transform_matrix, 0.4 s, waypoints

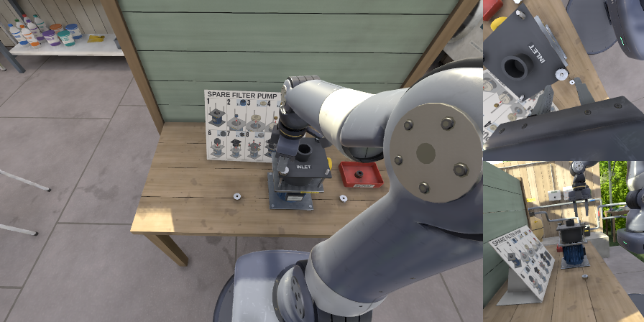R 384 53 299, 0 1 -100, -97 25 0, 44. Base. Camera 13 156 799, 59 2 -81, 4 -100 0
matrix: -0.250 -0.968 0.002 0.384 -0.968 0.250 0.012 0.053 -0.012 0.001 -1.000 0.299; gripper: 0.044
base: 0.000 0.000 0.000

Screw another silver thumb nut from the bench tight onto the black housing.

matrix: 0.332 -0.943 -0.013 0.396 -0.943 -0.332 0.014 0.126 -0.018 0.008 -1.000 0.312
